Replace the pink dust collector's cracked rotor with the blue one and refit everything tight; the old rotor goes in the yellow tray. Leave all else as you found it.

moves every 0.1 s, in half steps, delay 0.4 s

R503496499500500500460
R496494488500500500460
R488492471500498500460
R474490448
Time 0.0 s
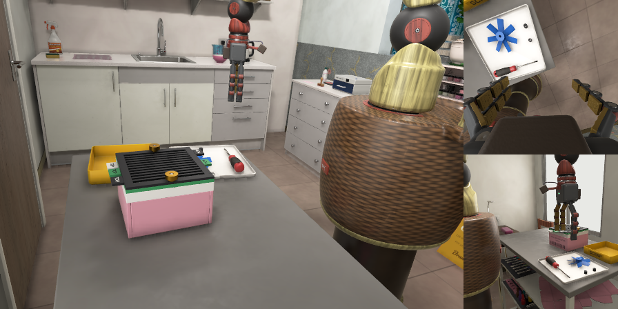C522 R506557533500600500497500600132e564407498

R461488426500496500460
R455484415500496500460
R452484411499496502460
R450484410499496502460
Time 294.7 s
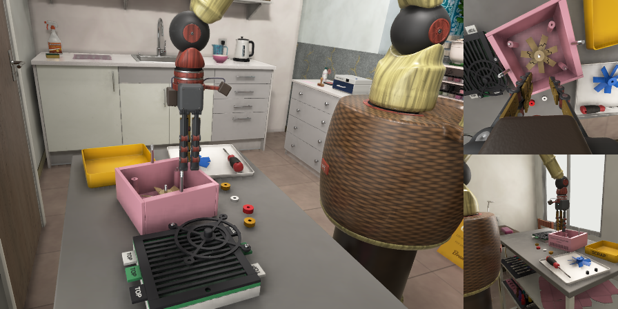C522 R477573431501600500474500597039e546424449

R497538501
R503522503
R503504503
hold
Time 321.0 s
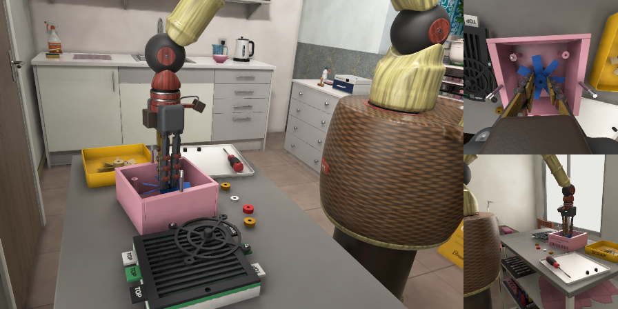C522 R467584428500600500444500583029e535436446

R503496503
hold
hold
hold
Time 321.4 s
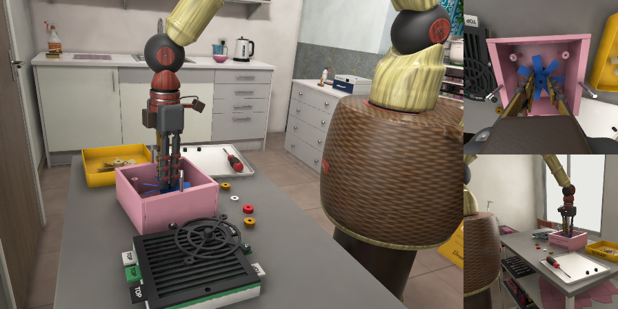C522 R467584428500600500443500582029e535436446

hold
hold
hold
hold
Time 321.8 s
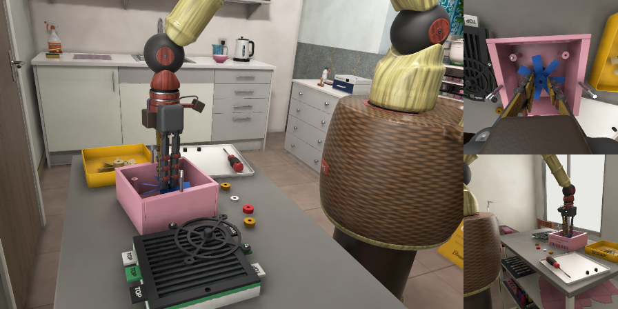C522 R467584428500600500443500582029e535436446

R502496501
R502500501
R502506501
R502510501
R502496501
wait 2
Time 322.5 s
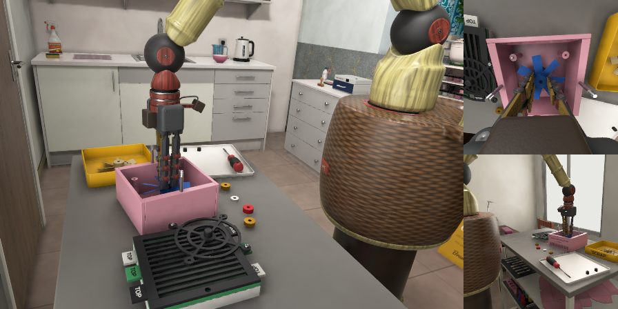C522 R467584428500600500444500583029e535436446

hold
hold
hold
hold
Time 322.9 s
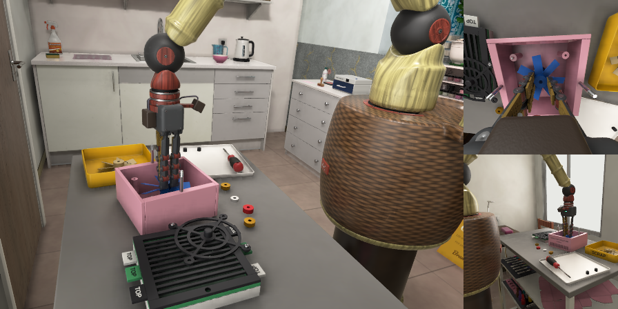C522 R467584427500600500444500583029e535436446

hold
R501498503
R502498501
R502498501
R502502501
R502506501
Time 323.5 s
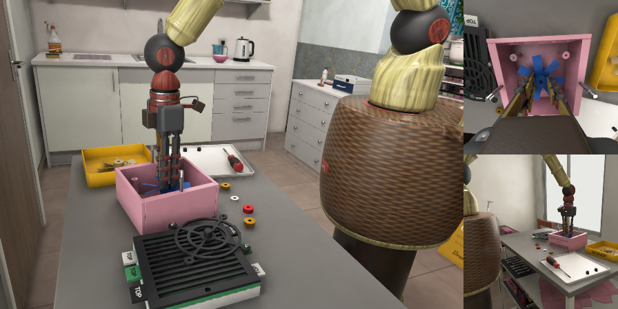C522 R467584427500600500443500583028e535436446

R503506503
R503506503
R504506502
R504508502
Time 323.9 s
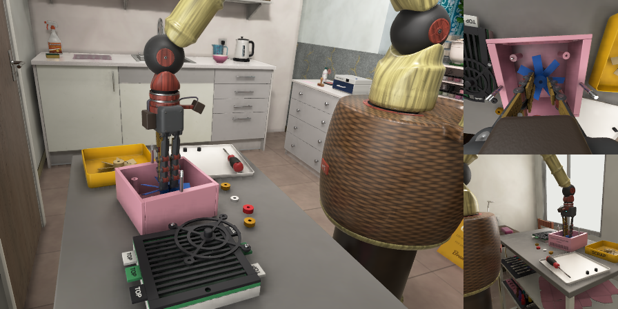C522 R467585427500600500443500583028e534436446

R501506503
R503506503
R502506501
R504506502
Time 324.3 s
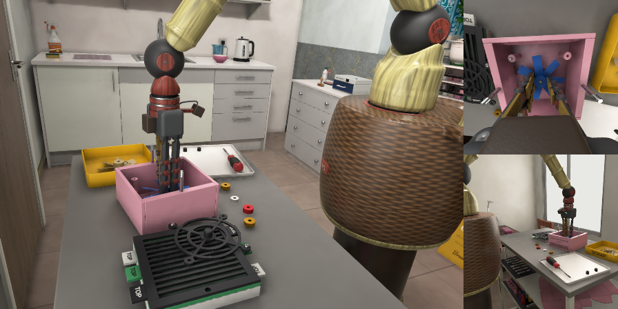C522 R467587427500600500443500583028e534438446

R504506502
R501506503
R501506503
R501504503
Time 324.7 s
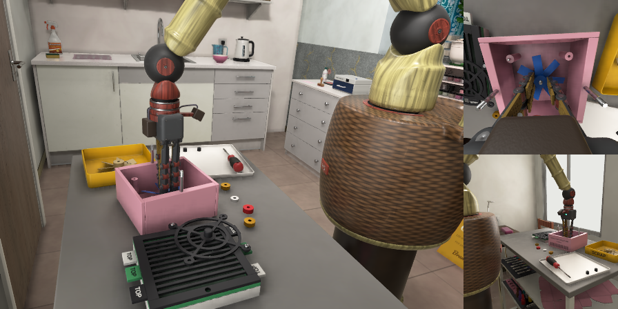C522 R467589427500600500443500583028e533439445

hold
R504500502
hold
hold
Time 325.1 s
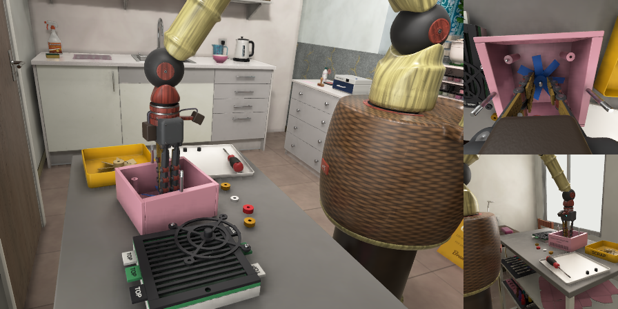C522 R467591427500600500443500582028e532441445

R502496501
hold
hold
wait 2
R503496503500500500510
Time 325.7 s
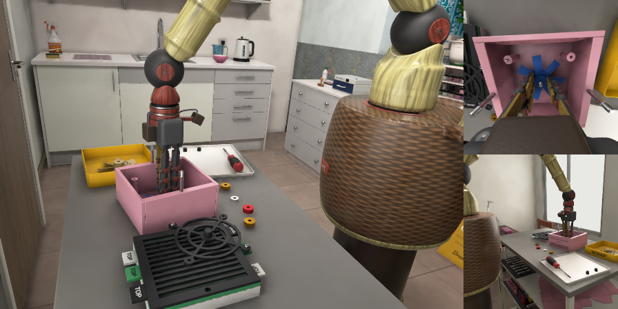C522 R467592427500600500444500583028e532441445

R501496503500500500508
hold
hold
hold
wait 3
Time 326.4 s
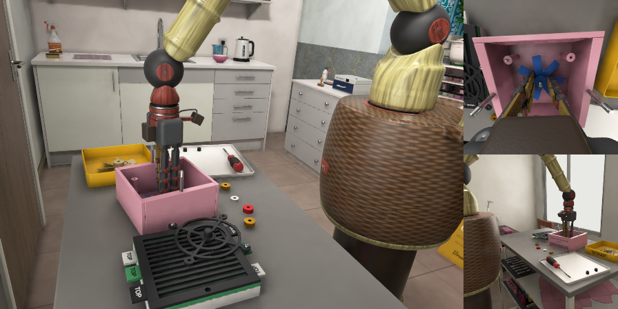C522 R467592427500600500443500582032e532441445

R504478502
R506458502499502502493
R506436502499506502500
R513426505500510500500
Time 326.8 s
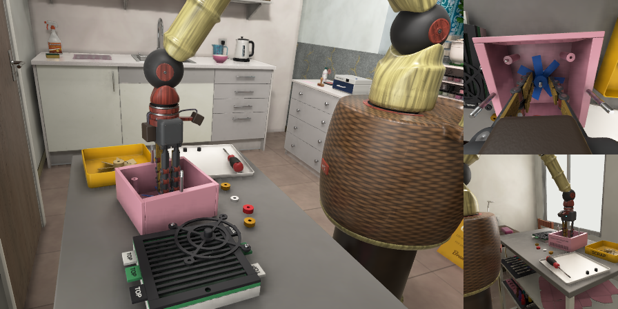C522 R467592427500600500443500582037e532441445

R522432509500510500500
R540450514500510500500
R563470521501512498500
R580484526501512498500
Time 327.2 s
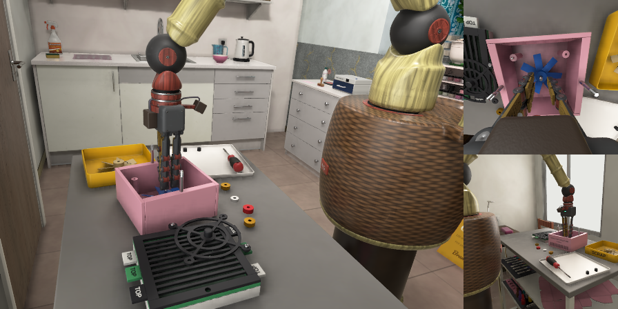C522 R468582427499600500446500584030e535435446

R595494533500512500500
R600496535500514500500
R599502532501514498500
R592510529501514498500
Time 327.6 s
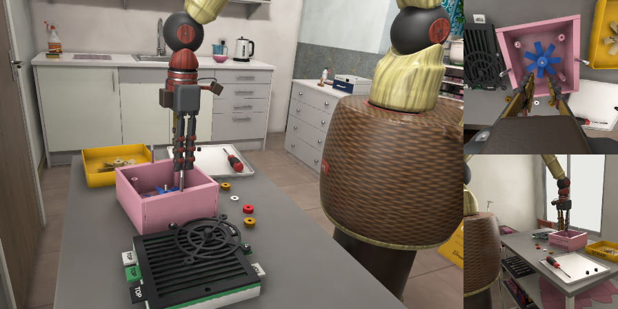C522 R478573431499600500453500588030e544425449

R574528526501514498500
R554544520499512497500
R534562512498512499500
R520574508500512500500
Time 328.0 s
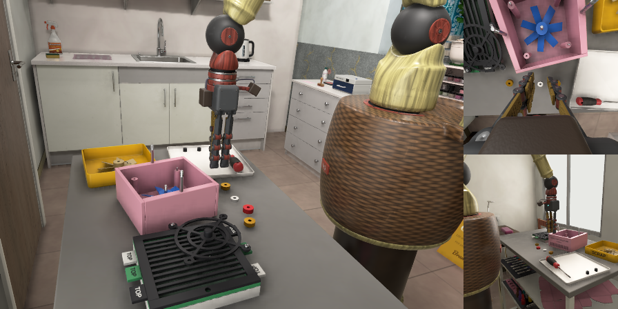C522 R499573438499600500462499593030e554417452

R511566505500510500500
R506548502500506500500
R504522502
R504504502
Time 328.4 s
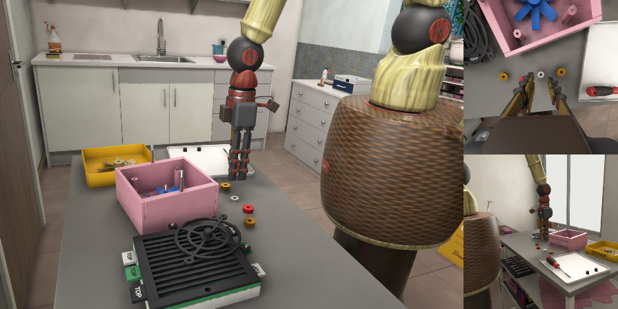C522 R509585442499600500472500596030e554420453

R501496503499502502500
hold
R502498501500500500500
R502508501
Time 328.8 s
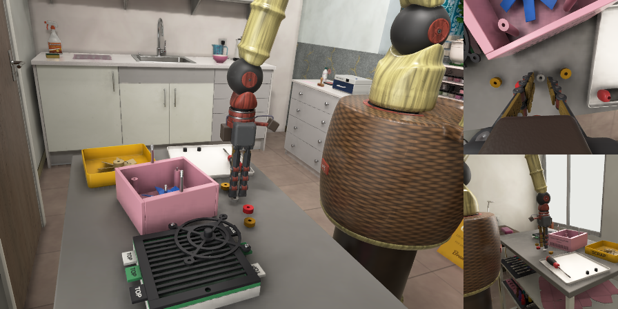C522 R509595442500600500475500597030e548428451

R502518501
R504522502
R501518503
R503510503
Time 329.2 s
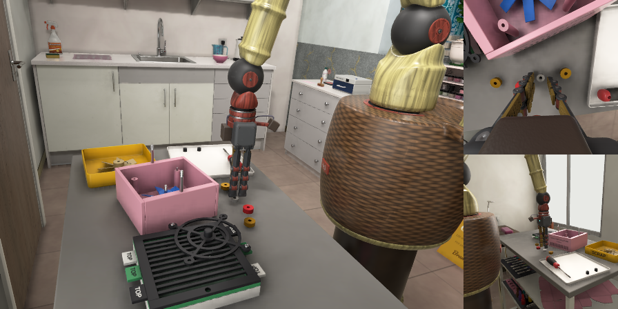C522 R509595442500600500476500597030e548428451

hold
hold
R502496501500500500488
hold
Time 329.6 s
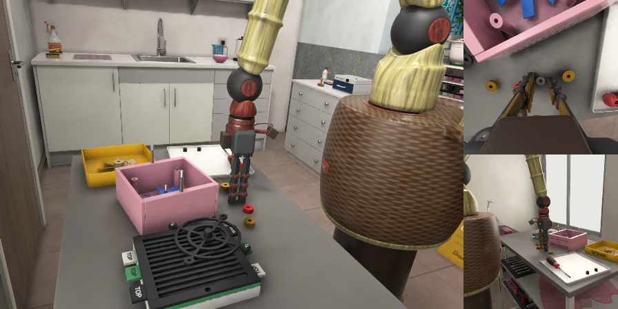C522 R510600442500600500476500597030e545432451

hold
hold
hold
hold
